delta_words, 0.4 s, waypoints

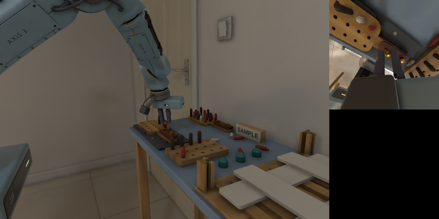R -12 205 721, 9 97 24, 94 -1 -35, 14. Base. Camera 278, -1 23 97, 100 4 0

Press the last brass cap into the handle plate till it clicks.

R left 7 down 10 away 1 tipaway 0 close 13 B500500500
